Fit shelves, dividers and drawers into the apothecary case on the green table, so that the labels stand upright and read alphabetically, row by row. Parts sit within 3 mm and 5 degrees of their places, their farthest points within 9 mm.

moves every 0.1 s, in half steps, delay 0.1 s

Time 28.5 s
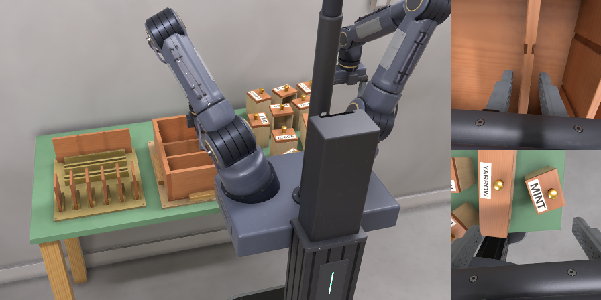C536 R596723626500600500596500527110e627617571 L478760615500600500525500403030e460637574

L493428499
L480416501
L448436506
L411464510
L394490510
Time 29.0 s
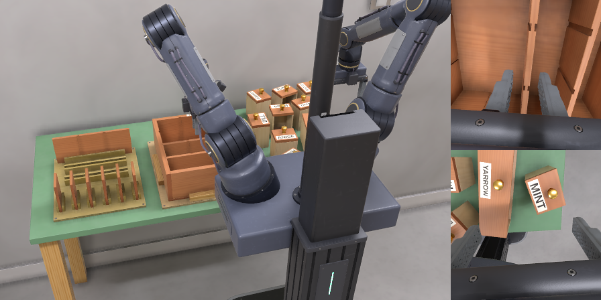C536 R596723625500600500596500527110e627617571 L473744615500600500525500403030e460630562

L390498512
L389502510
L389502510
L389502510
L390502512
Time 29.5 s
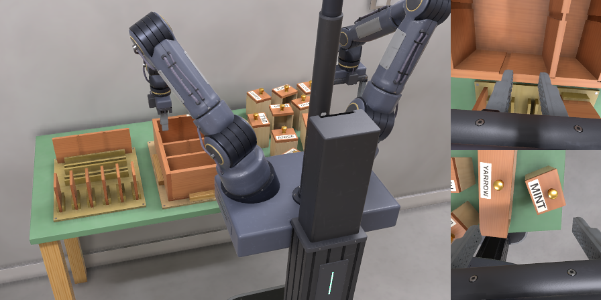C536 R596723626500600500596500527110e627617571 L445743618500600500525500403030e452634558

L391504513
L393504512
L390502512
L393502512
L393502512
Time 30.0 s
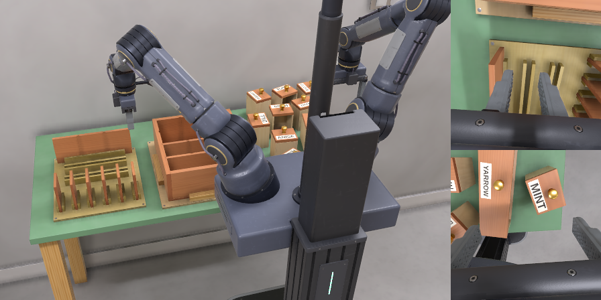C536 R596723626500600500596500527110e627617570 L415744621501600500525500403030e443644561

L393502512
L396504512
L406508510
L429516508
L458518504
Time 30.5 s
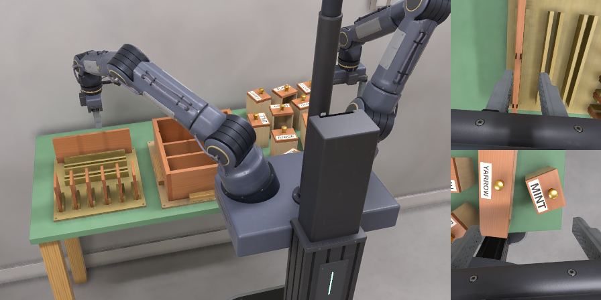C536 R596723626500600500596500527110e627617570 L388746624501600500525500403030e434661567

L482512502
hold
hold
hold
L503516500
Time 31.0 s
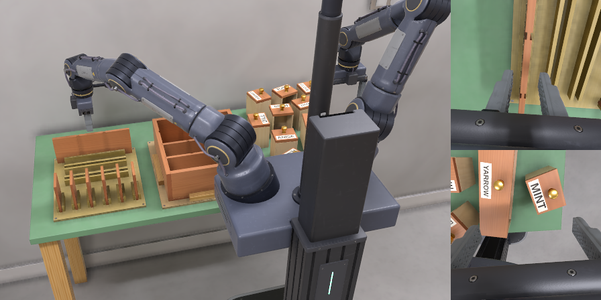C536 R596723625500600500596500527110e627617570 L382748625500600500525500403030e432667569

L503534500
L503548497
L503546497
L503542497
L501534499
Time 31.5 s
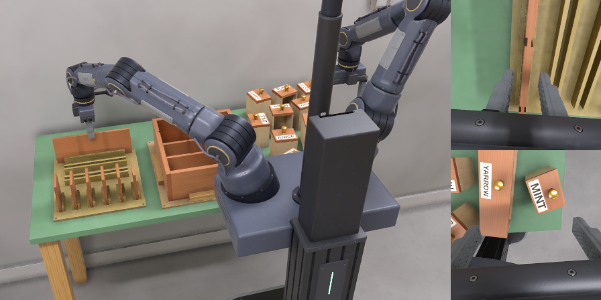C536 R596723626500600500596500527110e627617570 L383757625500600500525500403030e431671570

L501520499
hold
hold
L501498499500500500470
L501498499
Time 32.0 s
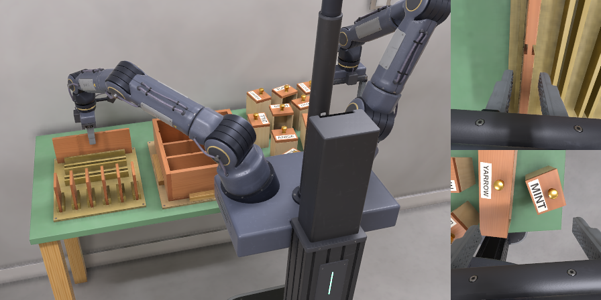C536 R596723626500600500596500527110e627617570 L383762625500600500525500403030e431673571

hold
hold
hold
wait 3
L501476499
L501452499
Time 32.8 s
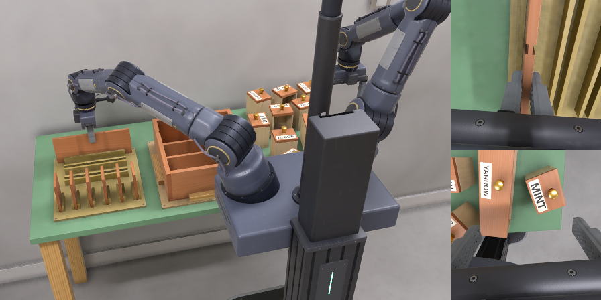C536 R596723626500600500596500527110e627617570 L383762625500600500525500403009e431674571

L503422500
L504404498
L508392500
L518392501
L544404503
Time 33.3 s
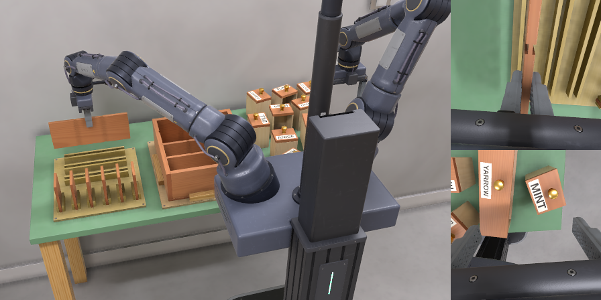C536 R596723625500600500596500527110e627617570 L383743625500600500525500403009e434664569

L569424505e528434474
L592450504
L605472505
L612490507
L611496508
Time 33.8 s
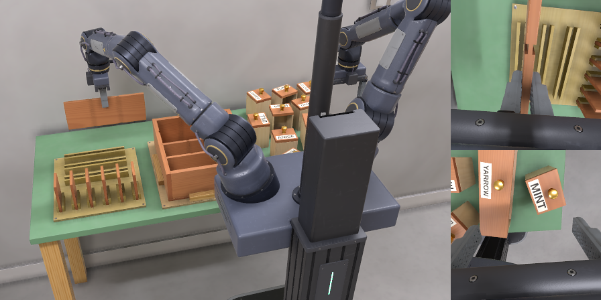C536 R596723625500600500596500527110e627617571 L401727627500600500525500403009e441647563

L611498508
L613496508
L612496507
L611498508
L611498508
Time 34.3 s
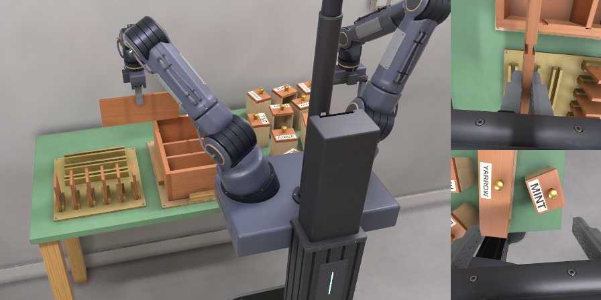C536 R596723626500600500596500527110e627617571 L430726629500600500525500403009e450636560

L611498508
L609496507
L609498507
L605502505
L594508506
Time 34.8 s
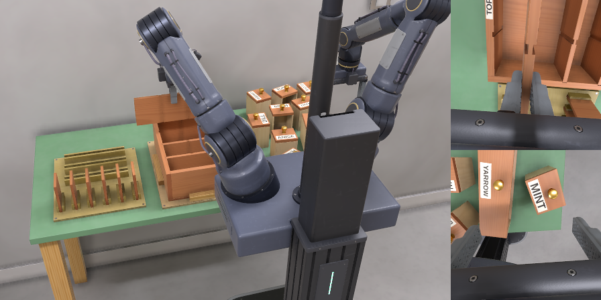C536 R596723626500600500596500527110e627617571 L458726632500600500525500403009e458631563

L568516504
L541520500
L518512498
L506502500
hold
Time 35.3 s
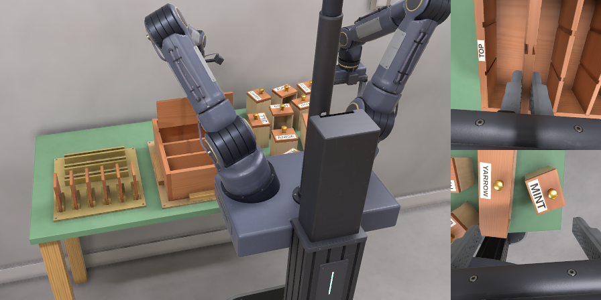C536 R596723626500600500596500527110e627617571 L473730633500600500525500403009e461631567

hold
L500498497
hold
L498498496
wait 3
L500510497
L499522499
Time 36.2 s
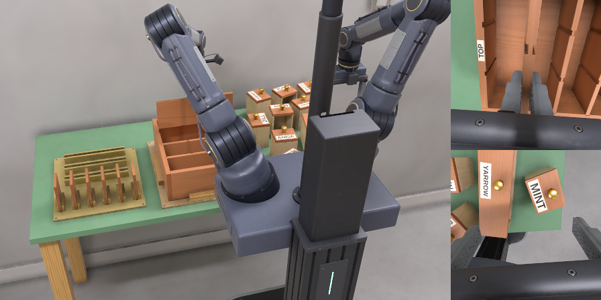C536 R596723626500600500596500527110e627617571 L473730633500600500525500403009e461631567

L499524499
L500518500
L501514499
L500514497
L500510497
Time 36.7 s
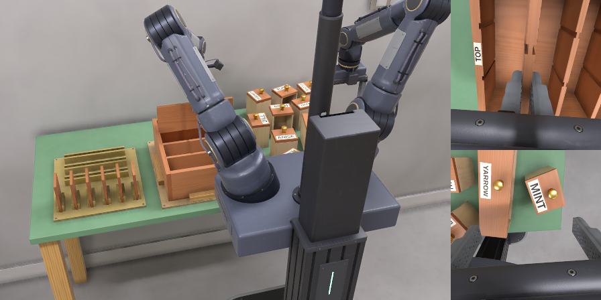C536 R596723626500600500596500527110e627617571 L473736633500600500525500403009e461633570

hold
hold
hold
L498522496
L498544496
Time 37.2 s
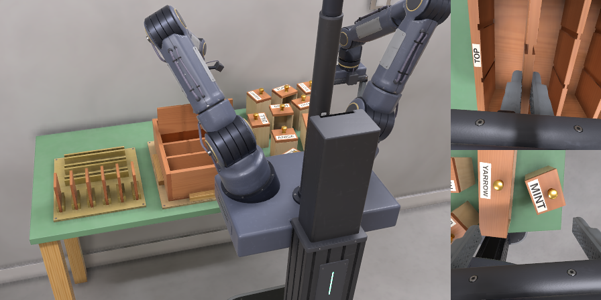C536 R596723626500600500596500527110e627617571 L473737633500600500525500403009e460633570

L500562497
L500570497
L498574496
L498570496
L498554496
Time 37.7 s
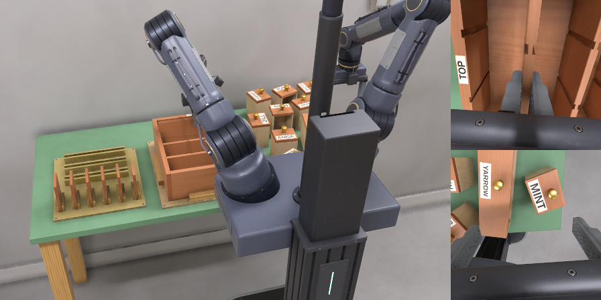C536 R596723626500600500596500527110e627617571 L473753633500600500525500403009e459639577

L500538497
L498528496
L498522496
L498514496
hold
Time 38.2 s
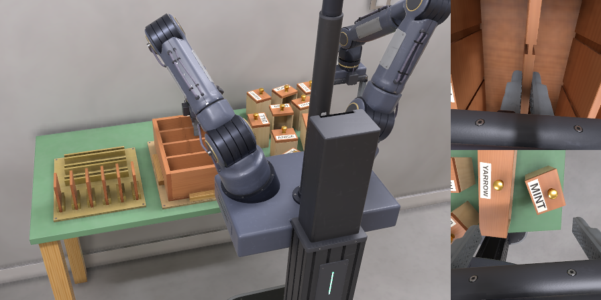C536 R596723626500600500596500527110e627617571 L473760633500600500525500403009e458644582

hold
L500502497
L500500497500500500521
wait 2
L500498497
hold
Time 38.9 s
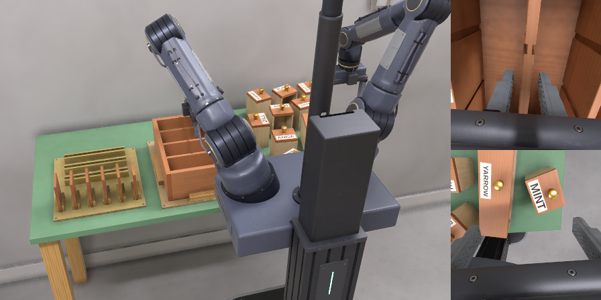C536 R596723626500600500596500527110e627617571 L473761633500600500525500403030e458644582

hold
L499496499
L499478499
L500454497
L497428494500498500500
L486414489500494500500
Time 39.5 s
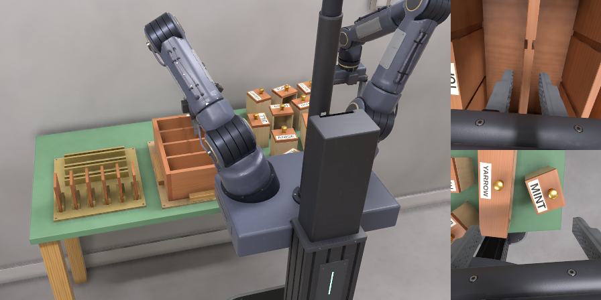C536 R596723626500600500596500527110e627617571 L473756633500600500525500403030e459642580

L457434470500482500500
L426462450500470500500
L412488439500462500500
L409498439500462500500
L412502439500462500500
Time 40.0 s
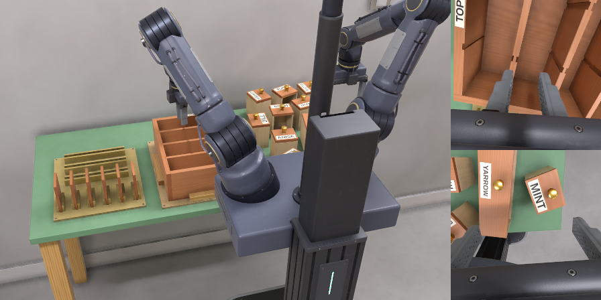C536 R596723626500600500596500527110e627617571 L460742624500600500543500410030e457633564

L412502439500462500500
L410500440500462500500e482498458
L410500440500462500500
L412502439500462500500
L412502439500462500500
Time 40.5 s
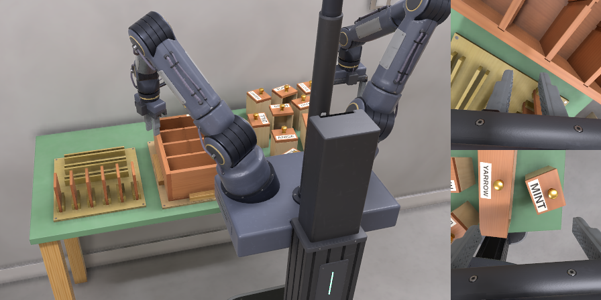C536 R596723626500600500596500527110e627617571 L437743609500600501571500430030e453631553

L410502438499462501500
L409500439499462501500
L413502440500462500500
L413502440500462500500
L412502439500462500500
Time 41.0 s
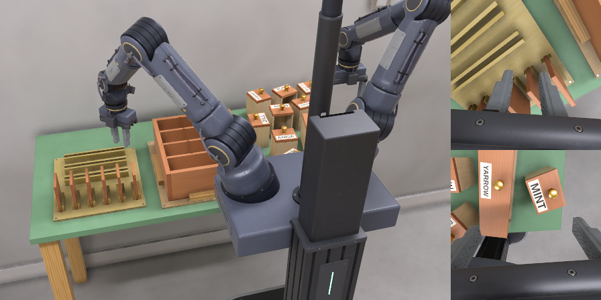C536 R596723626500600500596500527110e627617571 L413744593500600500591500458030e449633547

L410500440500462500500
L413502440500462500500
L412502439499462501500
L412500439500462503500
L413500440501464501500
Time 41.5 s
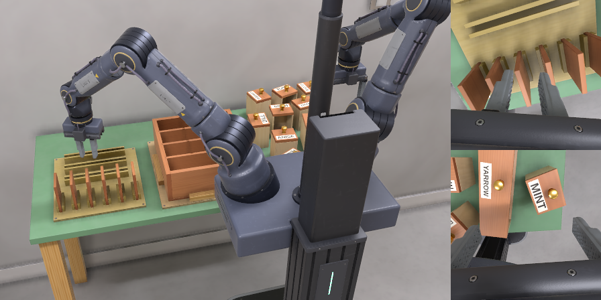C536 R596723626500600500596500527110e627617571 L390745577501600500600499492030e443638544

L416504443500464500500
L422508446500466500500
L442514459499474501500
L465518473500484503500
L487514490
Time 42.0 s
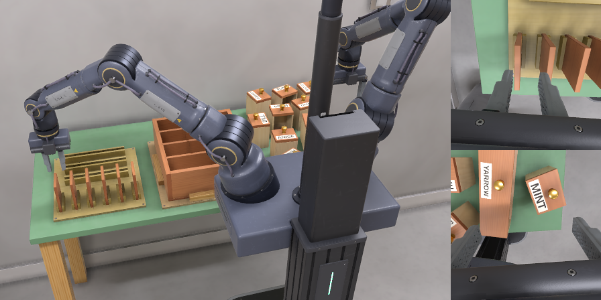C536 R596723626500600500596500527110e627617571 L369747563501600500598499522030e434648542

L497504494
L501498499500500500500
hold
hold
hold
